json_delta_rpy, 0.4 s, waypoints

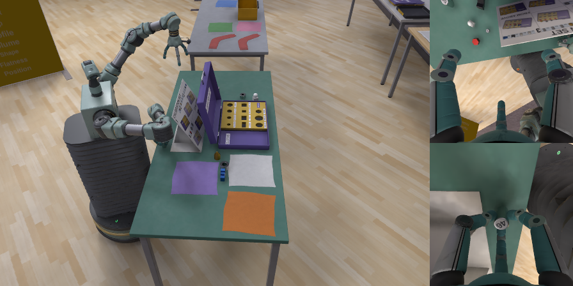R 338 -160 39, 5 0 -100, -65 76 -3, 21, tips 0 -18 147, 16 10 147, -16 9 147. L 526 178 411, 0 0 -100, 0 -100 0, 142, tips 0 82 147, 71 -41 147, -71 -41 147. Base. Camera 280 -1727 1354, 18 73 -66, 96 -27 -4

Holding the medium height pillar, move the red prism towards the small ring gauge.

{"right": {"position": {"x": -0.3, "y": -2.8, "z": 69.6}, "rotation": {"roll": 0.1, "pitch": 0.6, "yaw": -0.1}, "grip": 0.04, "thumb": {"thumb_x": 0.0, "thumb_y": 11.0, "thumb_z": -5.0}, "index": {"index_x": -15.0, "index_y": -10.0, "index_z": -7.0}, "middle": {"middle_x": 13.0, "middle_y": -6.0, "middle_z": -7.0}}, "left": {"position": {"x": -0.4, "y": -0.6, "z": 0.3}, "rotation": {"roll": 0.0, "pitch": -0.1, "yaw": 0.0}}}
